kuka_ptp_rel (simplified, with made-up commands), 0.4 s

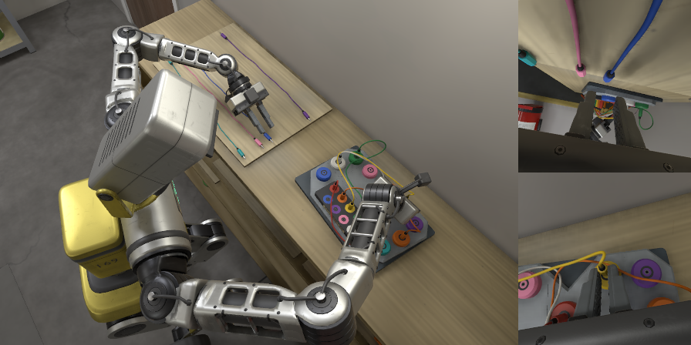R joints 116 32 -123 85 86 -43 43, 638 -163 73, 63 14 -77, 25 -97 3, 10. L joints 96 83 -104 117 -40 42 -66, 406 200 52, 26 -82 -50, 95 30 0, 24. Torso joints 243. Base. Camera 157 -435 928, 17 48 -86, 94 -35 -1

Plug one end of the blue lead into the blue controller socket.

R: PTP_REL {A1 -1.40, A2 0.38, A3 1.03, A4 1.81, A5 -6.30, A6 -0.50, A7 4.09}
R: GRIP(0.0)
L: PTP_REL {A1 -3.43, A2 -0.85, A3 -1.38, A4 -0.79, A5 1.28, A6 -2.78, A7 -4.77}
SET_torso({t1 2.2})
